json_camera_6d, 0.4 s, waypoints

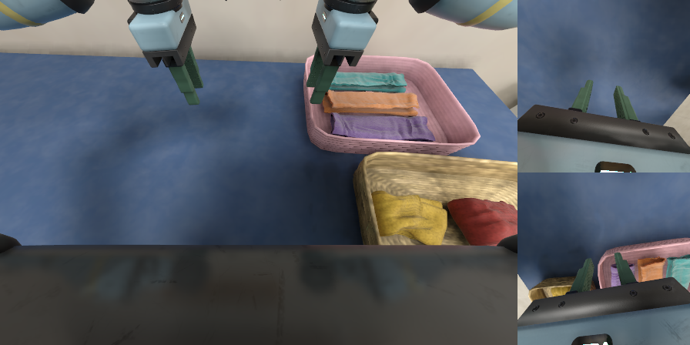R 108 -161 330, -6 48 87, -1 -88 48, 39. L -123 -158 329, 5 49 87, 1 87 -49, 39. Base. Head 0 61. Camera 373, 0 -48 -88
{"right": {"position": [0.108, -0.161, 0.330], "rotation": [-0.998, -0.022, -0.054, -0.007, -0.875, 0.484], "gripper": 0.039}, "left": {"position": [-0.123, -0.158, 0.329], "rotation": [0.998, -0.038, -0.041, 0.013, 0.874, -0.486], "gripper": 0.039}, "base": [0.000, 0.000, 0.000], "head": [0.001, 1.066]}

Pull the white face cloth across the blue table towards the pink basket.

{"right": {"position": [0.108, -0.160, 0.329], "rotation": [-0.998, -0.022, -0.053, -0.007, -0.875, 0.484], "gripper": 0.039}, "left": {"position": [-0.123, -0.158, 0.329], "rotation": [0.998, -0.038, -0.041, 0.013, 0.874, -0.486], "gripper": 0.039}, "base": [-0.001, 0.069, 0.012], "head": [0.001, 1.065]}
